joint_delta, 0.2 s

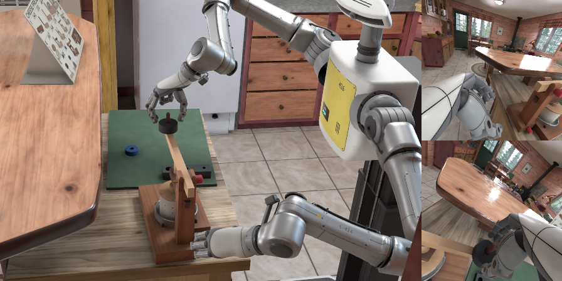R joints 108 51 -98 123 68 -76 109, 623 -66 302, -2 0 -100, 98 -18 -1, 58, tips 13 14 134, 26 88 135, 6 88 136, -11 47 60. L joints 2 68 8 116 93 -54 37, 562 405 220, 4 -72 -70, -100 -4 -1, 58, tips 13 -14 134, 25 -88 135, 7 -88 135, -12 -89 131. Torso joints 798. Base. Camera 812 1472 1163, -18 -84 -52, -98 18 5

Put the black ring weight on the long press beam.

R516521496499517510478512t499493500i500507500m500506500r500498506 L501501500501500499502501t500500500i500500500m500500500r500500500 T498 B500500500
